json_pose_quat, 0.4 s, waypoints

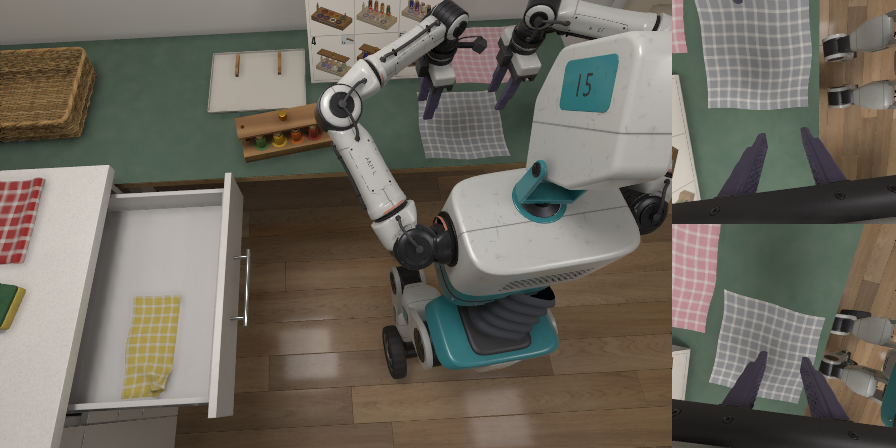R 447 -98 161, 0 1 -100, -100 2 0, 50. L 449 96 161, -1 0 -100, -100 1 1, 51. Base. Camera -216 430 1002, 40 -5 -92, -16 -99 -2
{"right": {"position": [0.447, -0.098, 0.161], "rotation": [0.003, -0.701, 0.713, 0.003], "gripper": 0.050}, "left": {"position": [0.449, 0.096, 0.161], "rotation": [0.003, 0.705, -0.709, -0.001], "gripper": 0.051}, "base": [0.000, 0.000, 0.000]}

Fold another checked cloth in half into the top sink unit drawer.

{"right": {"position": [0.447, -0.097, 0.161], "rotation": [0.002, -0.701, 0.713, 0.003]}, "left": {"position": [0.449, 0.097, 0.161], "rotation": [0.004, 0.705, -0.709, 0.000]}, "base": [-0.005, 0.000, -0.095]}
